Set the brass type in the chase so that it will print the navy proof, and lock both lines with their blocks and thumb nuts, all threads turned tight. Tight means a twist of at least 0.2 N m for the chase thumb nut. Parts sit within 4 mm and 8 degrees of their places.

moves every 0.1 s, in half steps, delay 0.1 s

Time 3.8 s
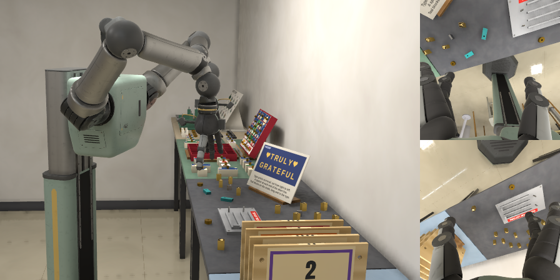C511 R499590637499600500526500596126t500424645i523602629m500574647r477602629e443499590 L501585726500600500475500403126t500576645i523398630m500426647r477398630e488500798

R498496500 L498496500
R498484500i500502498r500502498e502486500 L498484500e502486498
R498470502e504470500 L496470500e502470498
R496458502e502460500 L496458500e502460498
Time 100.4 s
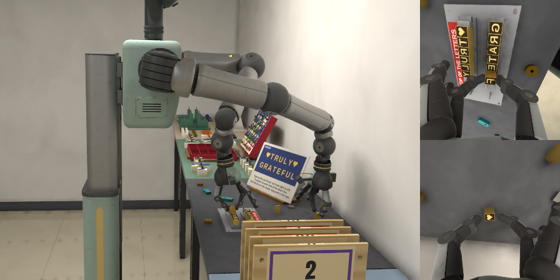C511 R599644677498600505464495593029t500476645i523602629m500522647r477598634e547541631 L524638668518598503402519490015t500518644i523422645m500486646r477422645e537520714

R496508500t500505500m500495500 L498506502e505520516
Rt500505500m500495500 L496504502e502528520
Rt500505500m500495500 L494504502498500502500e500522520
R496498500t500505500m500495500 L500506498497500508500e502510522
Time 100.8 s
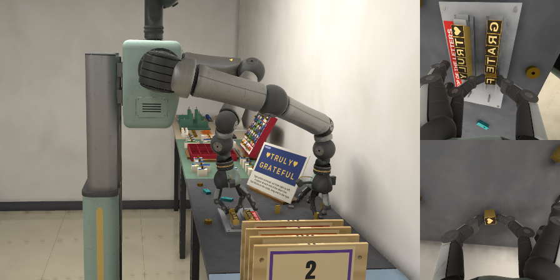C511 R599645677498600505464495593019t500480645i523602629m500517647r477598634e547542632 L524640668518598503402518490015t500518644i523422645m500486646r477422645e538524716

Rt500501500m500498499 L504508498499500514500e504512530
Rt500504498i500498502m500492497r500504497 L504506496499500514500e502510524
Rt500509496i500494505m500485493r500501500 L502504494497500510500
Rt500511495m500482492r500496503 L500502496500500506500
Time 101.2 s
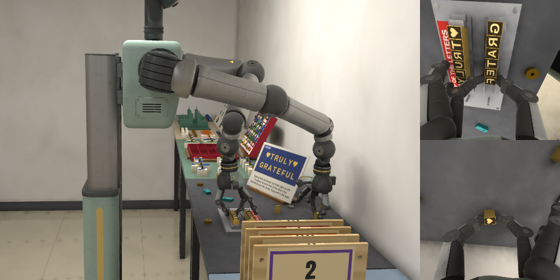C511 R599646677498600505464495593016t500482645i523601631m500515646r477599632e547542632 L524642667509600501401509490015t500518644i523422645m500486646r477422645e538526722

Ri500494505r500493505
Rt500511496i500494505r500493505
Ri500493505
Ri500493505r500499500
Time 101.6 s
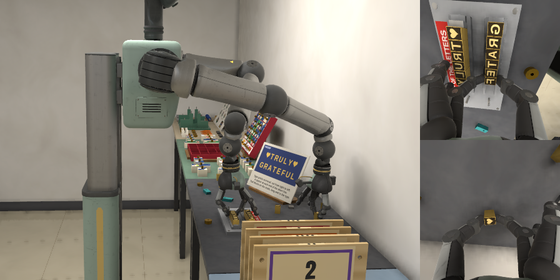C511 R599646677498600505464495593015t500483644i523593637m500515646r477588641e547542632 L525642667507600502401507490015t500518644i523422645m500486646r477422645e538527722

Ri500493504
Ri500493504
R494498498
Ri500494503
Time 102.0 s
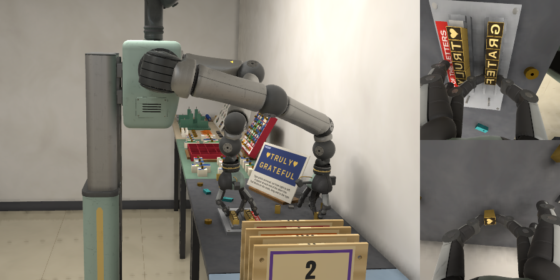C511 R599646677498600505464495593015t500483644i523585642m500515646r477584643e547542632 L525642667507600502401507490015t500518644i523422645m500486646r477422645e538527722

hold
Ri500495502
Ri500496502
L498498500
R496496498
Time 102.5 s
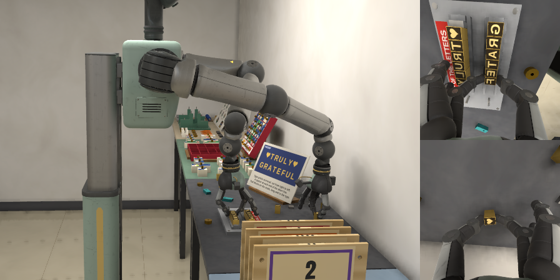C511 R599646677498600505464495593015t500483644i523579645m500515646r477584643e547542631 L525641668507600502401507490015t500518644i523422645m500486646r477422645e538526722

hold
hold
L498498500
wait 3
R496484500 L498500500500498500500t500492497m500512496
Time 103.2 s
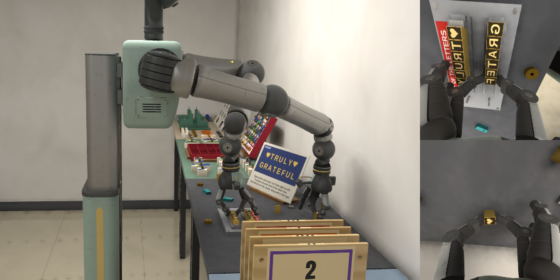C511 R599646676498600505464495593015t500483644i523578645m500515646r477584643e547542631 L525641668507600502401508490015t500518644i523422645m500486646r477422645e538526722

R496470500 L498500498t500498499m500503499
R498452498 L498500498t500501500m500499500
R496444498 L498498498
R496450500 L498490500500502500500t500501500
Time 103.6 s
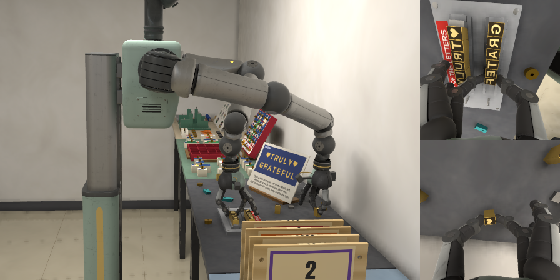C511 R599640676499600505464495593015t500483644i523578645m500515646r477584643e549538628 L525641667507600502401507489017t500519644i523422645m500485647r477422645e538527722

R496464498 L498474500t500501500m500499500
R496478500 L498438500t500504500m500497500
R492492499500498500500 L498408504500498500500t500508500i500491495m500491500r500491495
R474498500502488502500 L498408522500494500500t500510500i500486492m500489500r500486492
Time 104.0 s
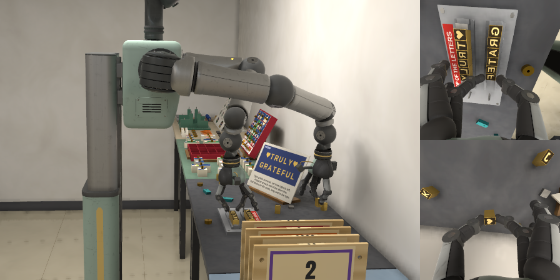C511 R599632676498600505464495593015t500483644i523578645m500515646r477584643e550533625 L525632667507600502401507490022t500522645i523422645m500482647r477422645e538518724

R452498500504474502500 L499424544500488500500t500510500i500486492m500489500r500481488
R424498500504454502500 L498458572500478500500t500506500i500488492r500485490
R400498498504440502500 L497486594500470500500i500491493r500490492
R384498499506432504500e502488448 L496500608500466502500i500492494r500495495
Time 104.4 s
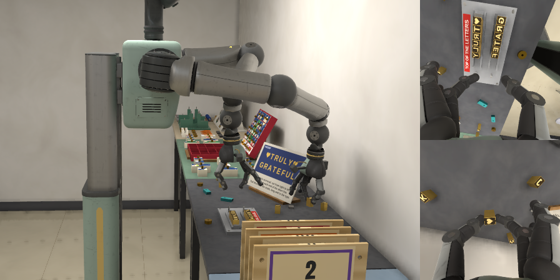C511 R589632676496600506446493584015t500483644i523578645m500515646r477584643e551533617 L525619676508600502402508480042t500531645i523407636m500471647r477403634e538510734

R376498500506426506500e501486464 L497500616500464502500r500498498
R370498500504424506500 L497500622500464500500r500498498
R370500500502424506500 L497500622500464500500i500498498
R380502501501430508500 L495498618502464502500
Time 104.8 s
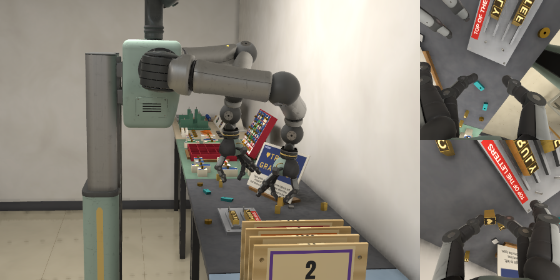C511 R562632676489599506411488543015t500483644i523578645m500515646r477584643e551530607 L524619702506600503411507455044t500532645i523399630m500470647r477402633e532509760

R390504499501436508500 L497498620502464500500r500497498
R416506499500450506500 L497500618500464500500r500495495e408510623
R442506499500466504500 L497500616500464500500i500499500r500496496e397520614
R468502500500482502500 L497500612502464500500r500497497
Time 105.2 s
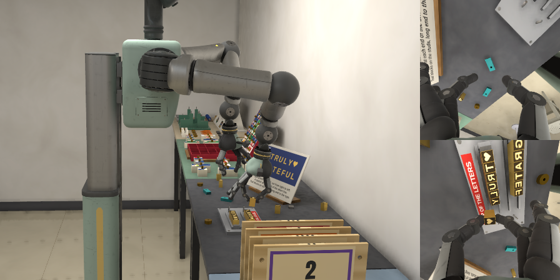C511 R539633676483599500401483498015t500483644i523578645m500515646r477584643e551530610 L524619728505600504427506432044t500532645i523398629m500470647r477401632e515510787

R488500497500494502500 L496502602502468500500
R498498496 L496502576500476500500
L498502552500484500500
R500498498 L498500524502492500500
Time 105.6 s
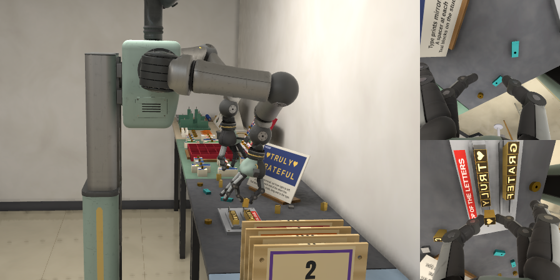C511 R535634676482598498402482489015t500483644i523578645m500515646r477584643e551531611 L523620751503600504446505416044t500532645i523397629m500470647r477398629e491513806

L500500506
hold
hold
hold
